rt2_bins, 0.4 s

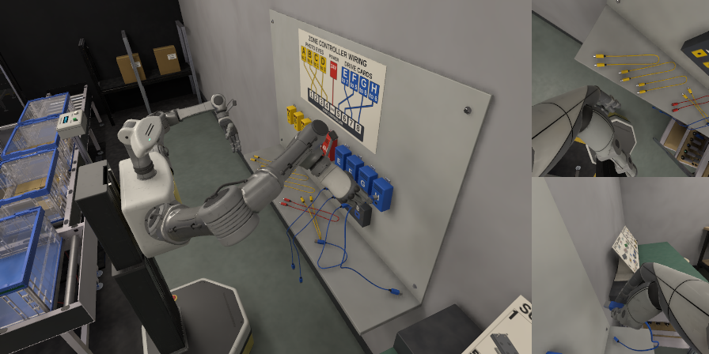R 636 -449 1211, 68 -12 -72, -15 -99 1, 2, tips 17 38 134, 17 64 135, 7 49 67, -11 47 60. L 463 408 990, -24 -89 -38, -37 -28 89, 104, tips 9 10 133, 25 -112 135, 6 -113 135, -11 -113 131. Base. Camera 160 -1030 1856, 24 76 -60, 93 -37 -10

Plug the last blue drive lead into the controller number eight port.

0 130 155 198 127 128 163 255 128 130 127 128 127 127 128 128 128 128 128 129 128 128 128 128 128 128 0 128 128 128 128 128 128 128 128 128 128 128 128 128 128 128
